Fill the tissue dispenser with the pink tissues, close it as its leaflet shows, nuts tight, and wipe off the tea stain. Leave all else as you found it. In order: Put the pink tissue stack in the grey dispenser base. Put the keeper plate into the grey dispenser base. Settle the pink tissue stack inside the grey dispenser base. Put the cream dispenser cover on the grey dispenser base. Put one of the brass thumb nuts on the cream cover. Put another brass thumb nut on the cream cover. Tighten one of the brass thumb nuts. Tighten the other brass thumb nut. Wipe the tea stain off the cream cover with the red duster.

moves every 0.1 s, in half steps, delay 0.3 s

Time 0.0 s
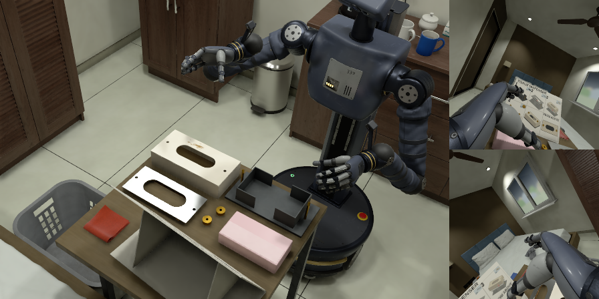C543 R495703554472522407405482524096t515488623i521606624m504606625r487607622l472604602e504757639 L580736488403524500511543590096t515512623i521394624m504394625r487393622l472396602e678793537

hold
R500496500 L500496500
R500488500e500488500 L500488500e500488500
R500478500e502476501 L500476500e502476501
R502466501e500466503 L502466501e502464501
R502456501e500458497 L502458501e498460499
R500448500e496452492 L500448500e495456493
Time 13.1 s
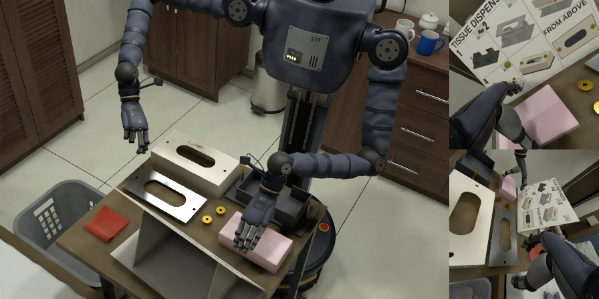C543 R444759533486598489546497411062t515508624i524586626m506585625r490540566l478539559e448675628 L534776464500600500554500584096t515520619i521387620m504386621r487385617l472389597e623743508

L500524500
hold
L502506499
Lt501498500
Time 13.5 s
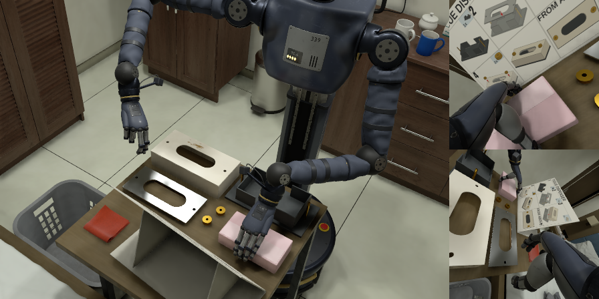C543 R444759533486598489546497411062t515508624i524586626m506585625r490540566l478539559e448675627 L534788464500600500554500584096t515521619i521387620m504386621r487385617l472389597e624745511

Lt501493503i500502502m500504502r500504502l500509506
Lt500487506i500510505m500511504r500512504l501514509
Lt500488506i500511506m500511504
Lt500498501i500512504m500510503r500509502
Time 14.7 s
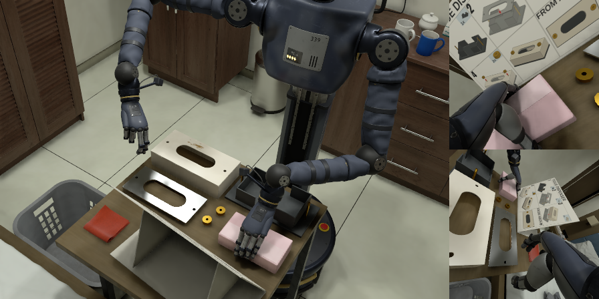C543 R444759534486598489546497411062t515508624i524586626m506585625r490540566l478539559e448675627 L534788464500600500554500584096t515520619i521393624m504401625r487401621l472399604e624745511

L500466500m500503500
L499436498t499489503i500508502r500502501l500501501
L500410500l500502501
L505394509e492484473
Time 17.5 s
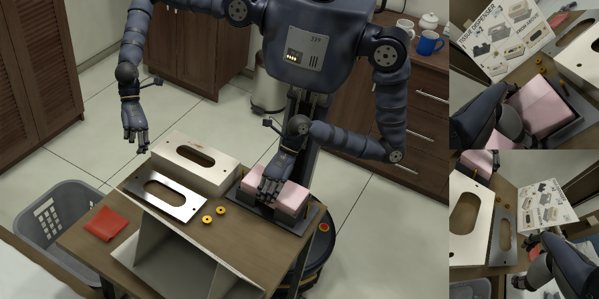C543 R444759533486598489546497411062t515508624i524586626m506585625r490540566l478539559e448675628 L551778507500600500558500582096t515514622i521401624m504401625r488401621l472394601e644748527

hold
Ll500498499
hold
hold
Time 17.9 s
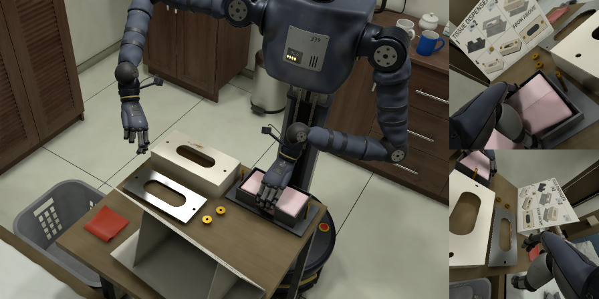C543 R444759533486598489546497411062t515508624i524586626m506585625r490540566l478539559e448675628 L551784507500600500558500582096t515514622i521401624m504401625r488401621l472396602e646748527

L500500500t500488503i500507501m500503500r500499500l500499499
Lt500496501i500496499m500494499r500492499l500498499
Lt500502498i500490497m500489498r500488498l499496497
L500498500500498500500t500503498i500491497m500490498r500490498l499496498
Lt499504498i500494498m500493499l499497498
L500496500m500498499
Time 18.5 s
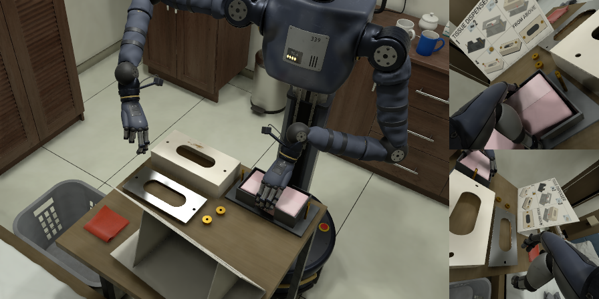C543 R444759533486598489546497411062t515508624i524586626m506585625r490540566l478539559e448675627 L551784507500600500557500582096t516514622i521398624m504398624r488398621l473394601e646748527

L500488500t499500500i500500501
L500474500500502500500t500499500m500501500
L500460500l500501500
L500450500i500501500
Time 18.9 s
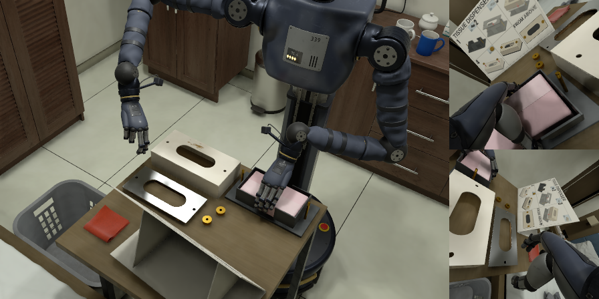C543 R444759533486598489546497411062t515508624i524586626m506585625r490540566l478539559e448675627 L551784507500600500557500582096t515518620i521388621m504388622r487388619l472390599e646748528

L500444500
L500448500e483500485
L500468500
hold
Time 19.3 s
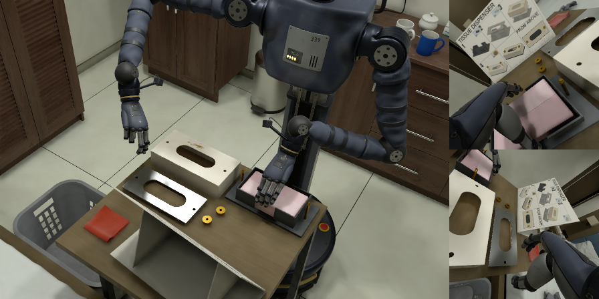C543 R444759533486598489546497411062t515508624i524586626m506585625r490540566l478539559e448675627 L551776507500600500557500582096t515517620i521389622m504389622r487388619l472392599e644748526

hold
L500500500
hold
Li500501500r500502500
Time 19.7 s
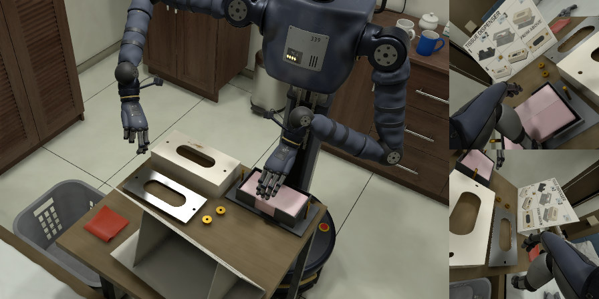C543 R444759533486598489546497411062t515508624i524586626m506585625r490540566l478539559e448675627 L551769507500600500557500582096t515517620i521389622m504389622r487388619l472391599e642748524

Lt500499501i501502501m501501501r500520502l501507504
Lt501495503i502504502m502503502r501557487l503536508
Li502505503m502504503r502565462l507564489
Lt500496502i502503502m501504502r502545448l507559460
Lt500499501r501515462l503531456
Lr501502483l501506475
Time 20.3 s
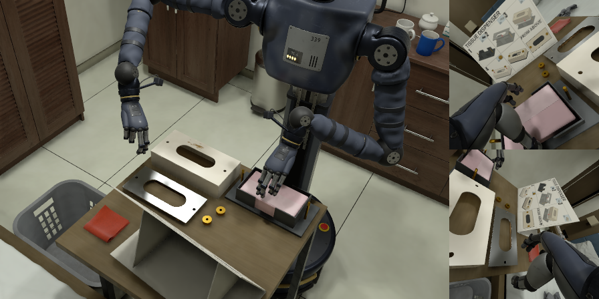C543 R444759533486598489546497411062t515508624i524586626m506585625r490540566l478539559e448675627 L551769507500600500557500582096t515514622i522392623m505391624r488431615l474415607e641748524

Ll501500494
R502500499500498500500 L497498500498504501500t500491501i500504501m500504500r500500498l501499496
R502506496502494499500 L480494497495516506500t500483501i500512501m500512500
R500512493503490498500 L460492493490530510500i500513501m500512500r500500499
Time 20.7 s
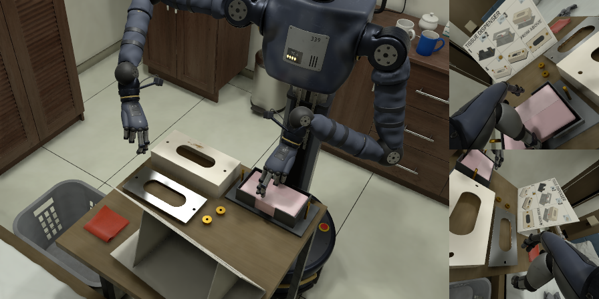C543 R444759533486598489546497411062t515508624i524586626m506585625r490540566l478539559e448675627 L551769507500600500557500582096t515512623i524394624m506394625r490460568l478462563e641748524

R499516488505486496500 L440488488485542514500t500488500i500511500m500512500
R499520486505482496500 L427484488483552518500t500497500
R501524484505478496500 L423484489483558521500t500492500i500502500m500503500r500500499
R501526484506476495500 L422484487483560521500t500498500i500502500m500503500r500499500
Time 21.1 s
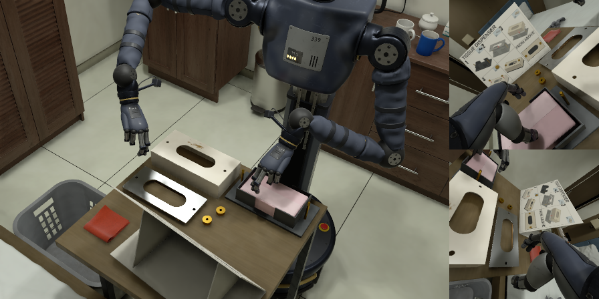C543 R445761533488599490551497414062t515508624i524586626m506585625r490540566l478539559e447677626 L545768506495600495569507572075t516496624i524407626m506405625r490460566l479461560e641747522

R499528483508476494500 L418490485484560515500i500504500m500505500r500500501
R500528480506474495500 L414498483489562509500r500500501e452450408
R500530480506474495500 L411512483495562496500t500496500i500501500m500501500r500500499e427434399
R500532480509474495500 L410524481499562486500t499501500i500501500m500501500r500500499
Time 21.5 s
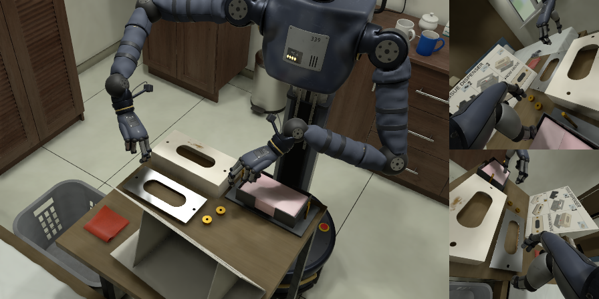C543 R445766529493599493564499423062t515508624i524586626m506585625r490540566l478539559e447688621 L527764502478597487590525535064t515490624i524411626m506411625r490460566l479461559e639743509

R498532481509474495500 L411532483501562479500
R501534484506478495500 L414534480500558474500
R501532489503484498500e505520464 L421532483502552476500t500501500r500500501
R501528494502490499500 L429528487501546479500
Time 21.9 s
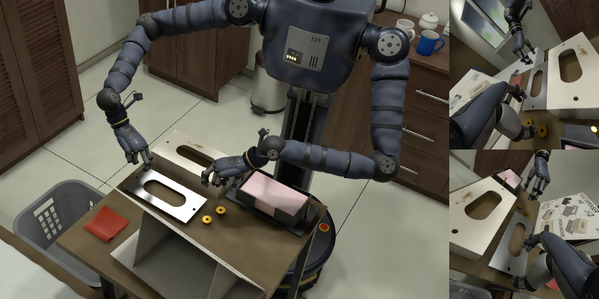C543 R445773525498600497578500437062t515508624i524586626m506585625r490540566l478539559e448699611 L508768499480598494598520490061t515490624i524414626m506414625r490460566l479461559e624730489

R500526497 L444534493501538484500
R503526500 L462550497500526490500e412488543
R501520502 L480550497501514494500e444496536
L494526495
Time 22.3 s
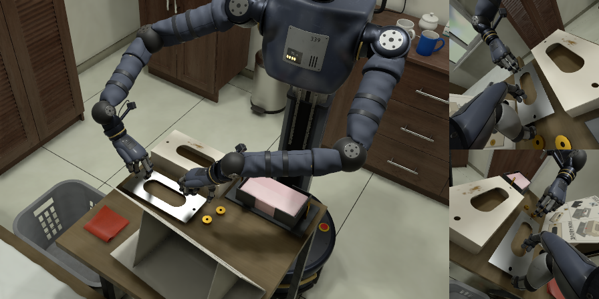C543 R445780523500600500584500446062t515508624i524586626m506585625r490540566l478539559e449705602 L493776495496600500589503455062t515492624i524415626m506415625r490460566l479461559e596715484

R502502499
L502500499498500501500
hold
R498508501 L500508500
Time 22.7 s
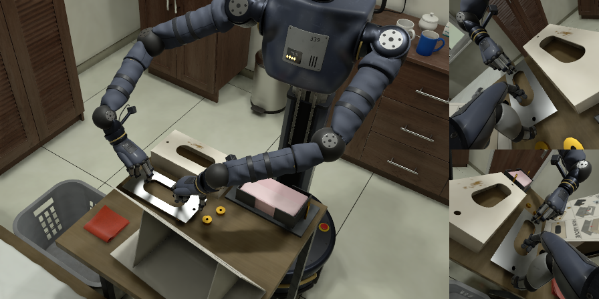C543 R445783523500600500584500446062t515508624i524586626m506585625r490540566l478539559e450707601 L489783495500600501584500446062t515492624i524415626m506415625r490460566l479461559e582714491

R497524500 L500524500
R502534499 L500534500
R502532499 L500532500
R500522500 L502522499
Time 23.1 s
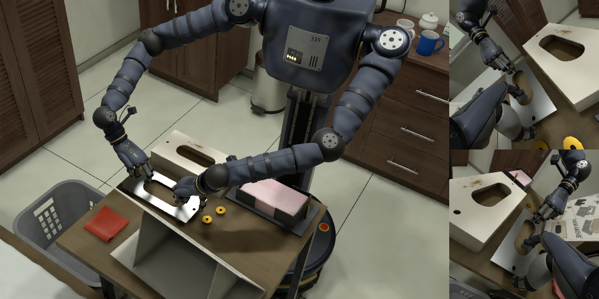C543 R445784523500600500584500446062t515508624i524586626m506585625r490540566l478539559e450708601 L489785495500600500584500446062t515492624i524415626m506415625r490460566l479461559e582714492

hold
hold
hold
L500500500
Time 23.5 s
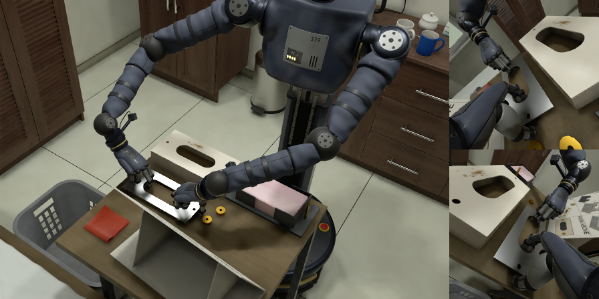C543 R445790523500600500584500446062t515508624i524586626m506585625r490540566l478539559e452711598 L489791495500600500584500446062t515492624i524415626m506415625r490460566l479461559e580716495

hold
hold
hold
R498500501
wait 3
Rt500508500i500493500m500492500 Lt500492500i500507500m500508500
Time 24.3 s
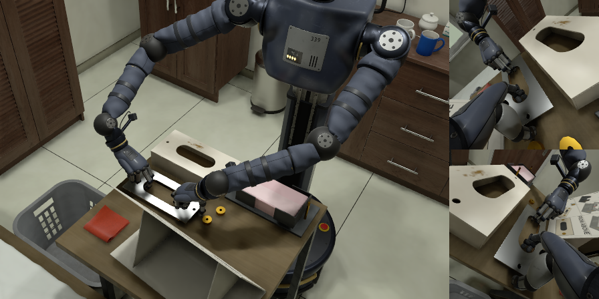C543 R445790523500600500584500446062t515508624i524586626m506585625r490540566l478539559e452711598 L489791495500600500584500446062t515492624i524415626m506415625r490460566l479461559e580717495

Rt500511500i500489500m500489500 Lt500498500i500500499m500501500
Rt500501500i500500499m500499500 Lt500494500i500502500m500502500r500500498l500500499
Rt500503500i500501500m500500499r500500498l501500499 Lt500496500i500505500m500505500r500500499l500501500
Rt500504500i500501500m500500499r500500497l501500497 Li500505500m500505500
Rt500508499i500496500m500495499r500500497 Lt500496500i500505500m500505500r500500501l500500501
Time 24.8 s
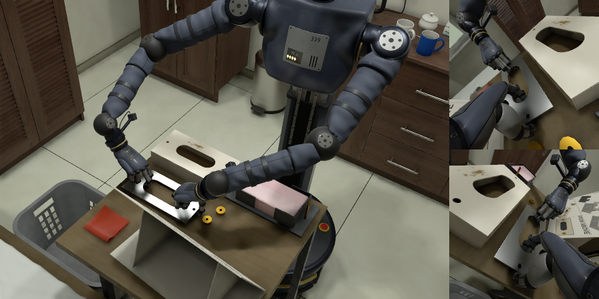C543 R445790523500600500584500446047t515515624i524578626m506578626r490540566l478539559e452711598 L489791495500600500584500446055t515488624i524417625m506418625r490460566l479461559e580717495

Ri500496500r500500497l501500497 Lt500496500i500505500m500499500
Rt500506499i500496499m500495499r500500497 Lt500499500i500501500m500502500
Rm500495500r500500497l500500498 Lt500494500i500502500m500504499r500500498l500500498
Rr500500497l500500498 Lt501494499i499503499r500500497l501500497
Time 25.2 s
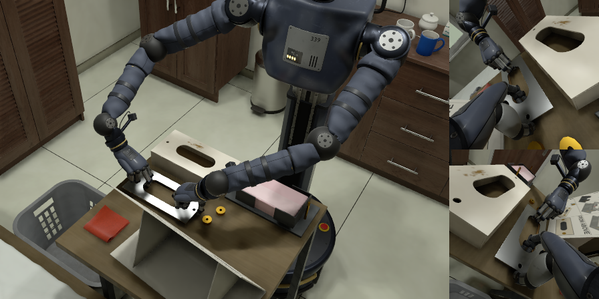C543 R445790523500600500584500446046t515518624i524579625m506579625r490540563l479539556e452711598 L489791495500600500584500446046t515484624i524423626m506422626r490460566l479461560e580717495

R500492500t501506499i499497500l500501498 L500494500t501492499i499505499m500505499r500500497
R500480500r500501498 L500480500r500500497l501499497
R500460500 L500460500r500500497
R503438500l500501499 L502438499t500493499i500504500r500500497l500500498
R507418500r499501499 L507418500r500500497l500500498e524466456
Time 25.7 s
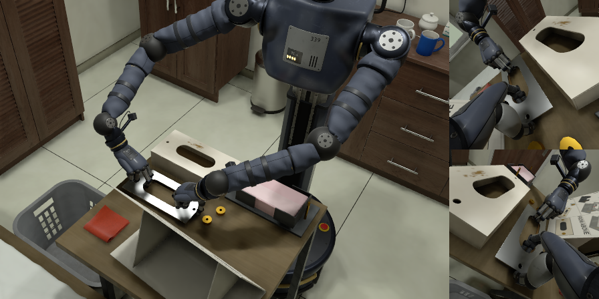C543 R445789523500600500584500446046t515518624i524578625m506578626r490540559l479540553e452711599 L489790495500600500584500446045t515483624i523423625m506423625r490460563l479461557e580717495

R514404499 L514404499e531458448
R536412498 L537412499
R569438495 L570438496r500499499l500499499
R596468494502500499500 L596466494
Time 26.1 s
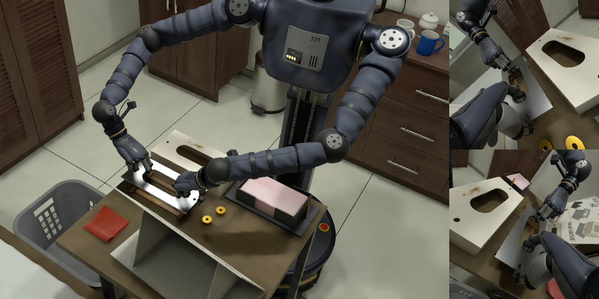C543 R446775523500600499584500446045t515517624i523578625m506578626r490541558l478541552e449705603 L490775495500600500584500446044t515483624i524423625m506423625r490460560l479460554e584712489

R606486494 L605486492
R609496494e501498504 L608498493r499499499l500499499e604498471
R609500494e500504497 L609500494e606494477
R608500493 L609500494e605494485
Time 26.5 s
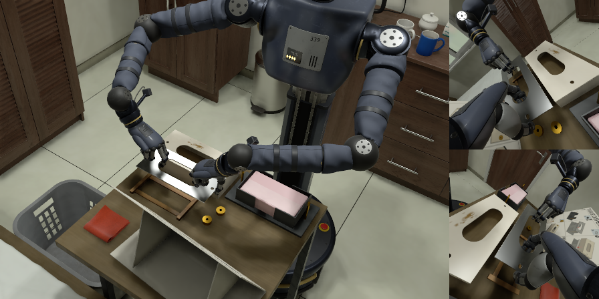C543 R461764522500600500584500446045t515517624i523578625m506578626r490541558l478541552e447699608 L505764494500600499584500446044t515483624i524423625m506423626r490459558l479459553e600707478

R609500494 L609502494e604494493
R609498494 L609500494
R608498493 L609500494
R608500493 L608500493
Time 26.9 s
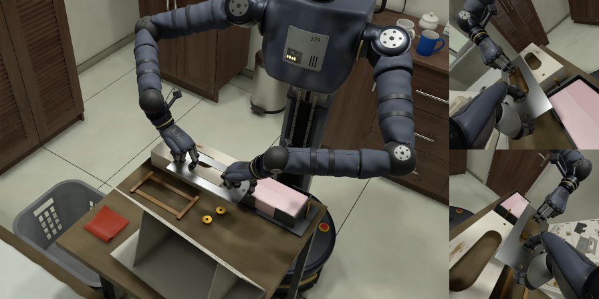C543 R485764521500600500584500446045t515517624i523578625m506578626r490541558l478541552e448700608 L529764493499600499584500446044t515483624i524423625m506423626r490458558l478458552e624707473

R608500493 L608500493
R609498494 L606500494
R609498494 L606500494
R595508495 L594508494e580468529
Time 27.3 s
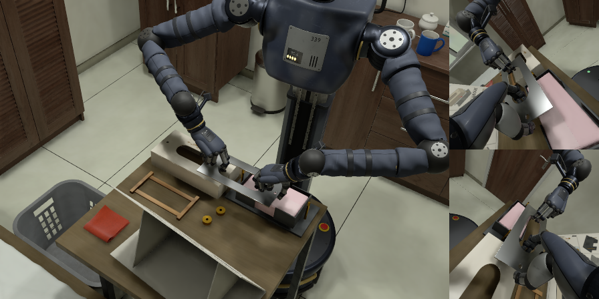C543 R508764520500600500584500446045t515517624i523578625m506578626r490541558l478541552e450707602 L552764492499600500584500446044t515483624i524423625m506423626r490458558l478458552e647704475

R566526497 L568526496
R536532498 L536532498
R512518499 L513520500
hold
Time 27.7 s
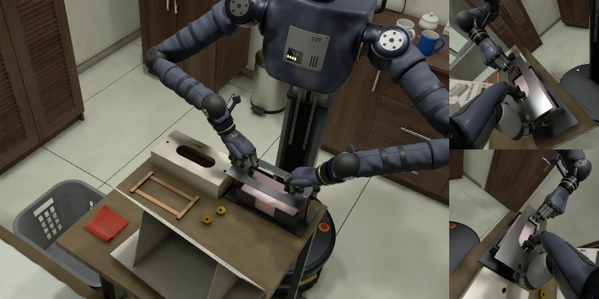C543 R530765519500600500584500446045t515517624i523578625m506578626r490541558l478541552e457719592 L574765491499600500584500446044t515483624i524424625m506424625r490458558l478458552e667698482

hold
R501500502
L500500500
R500502503i501498500m499496499r500501499 L498504501
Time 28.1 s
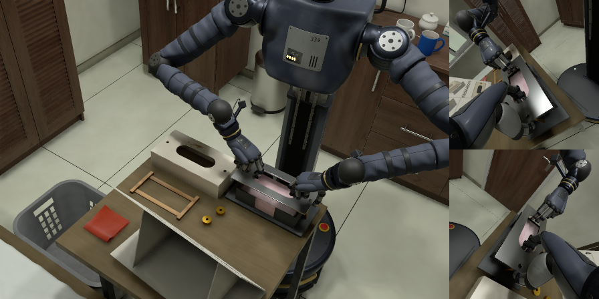C543 R532769519500600500584500446045t515517624i523578625m506578626r490541558l478541552e460722590 L577769491500600500584500446044t515483624i524424625m506424625r490458558l478458552e671698484

R498506504 L498506504502502499500
R500508503 L500508503
R500508500 L500508500
R500510500 L500510500
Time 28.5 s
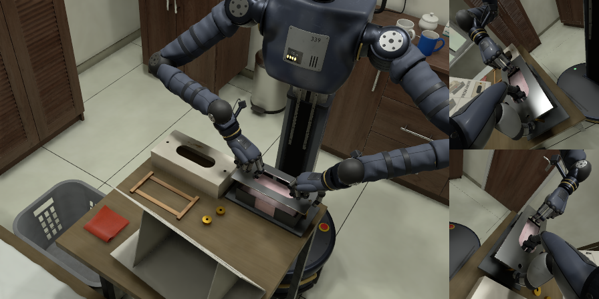C543 R533769519500600500584500446045t515517624i524578625m506578625r490542557l478541552e460722590 L577770491500600500584500446044t515483624i524424625m506424625r490458558l478458552e670698484

R500512500 L500512500
R500516500 L501516502
R500520500 L500520500
R500522500 L500522500
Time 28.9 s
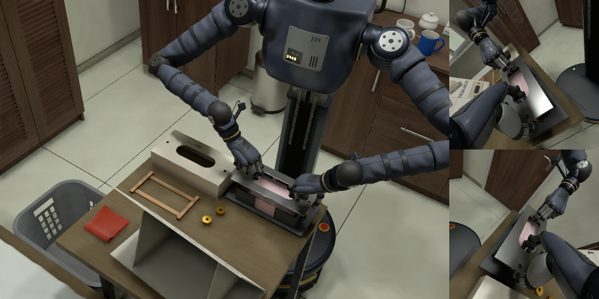C543 R533772519500600500584500446045t515517624i524578625m506578625r490542557l478541552e460723591 L576772491500600501584500446044t515483624i524424625m506424625r490458558l478458552e669699483

R500516500 L500516500
R500508500 L501508502
hold
Rt500507499i499496499m500496499
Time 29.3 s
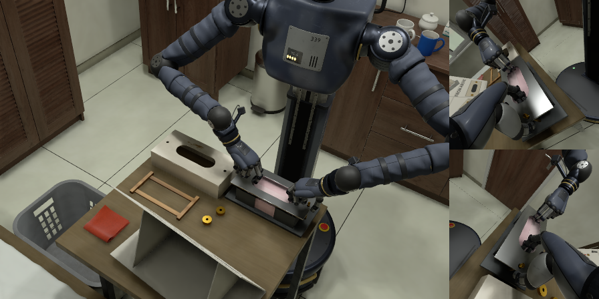C543 R533776519500600500584500446045t515517624i524578625m506578625r490542557l478541552e461724592 L577776491500600501584500446044t515483624i524424625m506424625r490458558l478458552e669701484

hold
Rt500506500i499498500r500500501 Lt501494500i500503500r500499500
Rt500500501i500503501m500502500r500499502l501499502 L500500500500498500500t500501500i500496500m500496500r500500502l501502502
Rt500492500i500508500m500508500r500498506l500499503 Lt500510500i500489500m500488500r500501506l500501503
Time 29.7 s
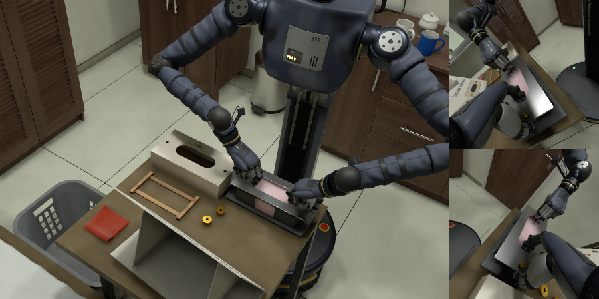C543 R533776519500600500584500446045t515517624i524577625m506577625r490542557l478541552e461724592 L577777491500600501584500446044t515483624i524424625m506424625r490458558l478458552e668702484

Rt500489500i500510500m500510500r500499504l501498506 Lt500514500i500486500m500486500r500501505l500501504
R500498500502498499500i500509500m500509500r500500503l500499505 Li500486500m500486500l500501503
Ri500504500r500500502l500499504 Li500490499m500489500r500500502l500500502
Rm500501500r500500502l500500502 L498500501500498500500m500491500r500500502l500500502
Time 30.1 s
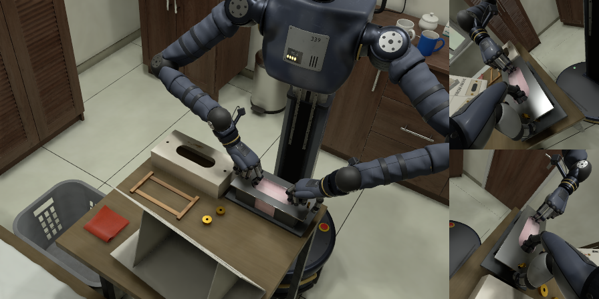C543 R533776519500600500584500446054t515513624i524582625m506582625r490540561l479540555e461724592 L577777491500600501584500446055t515488624i524418626m506418625r490459561l478460555e669701484

Rr500500502 Lm500493500r500500502
R500492503r500500502 L498494501i500502501r500500502
R500478503500502500500 L500480500500502500500i500503501l501500501
R492462503498502501500 L492462503498504501500m500499501
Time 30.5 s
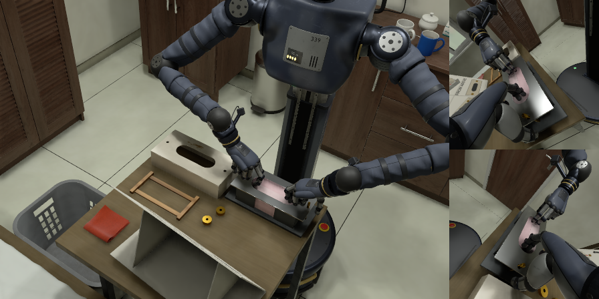C543 R533776519500600501585500447067t515506624i524588625m506588625r490540564l478539559e461724591 L577777491500600501585501447076t515498625i524406625m506408625r490459564l478460558e669701484

R479446511495502504500 L479446511497502502500i500502500m500504501
R454444528492500503500 L455444527496500508500l500501501
R423460547486500505500i500499500 L426458545494500512500m500503500
R402476560482500506500 L404474559492500516500e437528478
